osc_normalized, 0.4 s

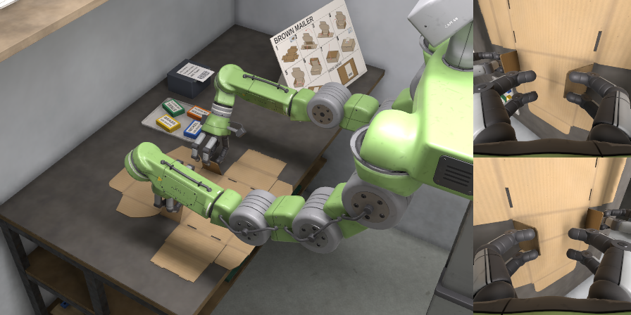R 644 -74 74, 0 53 -85, 0 85 53, 46, tips 18 -32 131, 18 31 130, -18 31 130, -18 -31 131. L 643 61 74, 1 -53 -85, 0 85 -53, 46, tips 18 31 131, 18 -30 131, -18 -30 131, -18 31 131. Base. Camera -61 969 1202, 38 -65 -66, -86 -50 0

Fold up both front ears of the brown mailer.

[-0.376, -0.299, 0.053, -0.278, 0.003, 0.007, 0.28, 0.000, 0.006, 0.002, 0.000, 0.000, 0.000, 0.000, 0.000, 0.000, 0.000, 0.000, 0.000, -0.382, 0.300, 0.052, 0.278, 0.011, 0.007, 0.27, 0.000, 0.000, 0.000, 0.000, 0.000, 0.000, 0.000, 0.000, 0.000, 0.000, 0.000, 0.000, 0.000, 0.000, 0.000]
